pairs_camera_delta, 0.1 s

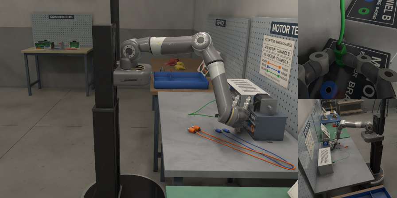R 514 107 1559, 51 10 85, 14 -99 3, 9, tips 0 -32 177, 30 119 162, 0 1 171, -30 118 163. Base. Camera 625, 1 -95 -30

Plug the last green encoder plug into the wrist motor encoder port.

position x=+0 y=+0 z=+2 rotation rx=-1.2 ry=+0.2 rz=-0.6 grip=-3 index index_x=+0 index_y=+0 index_z=-1 middle middle_x=+0 middle_y=+0 middle_z=+0 ring ring_x=+0 ring_y=+1 ring_z=-1 | base forward=+0 left=+0 turn_left=+0.0
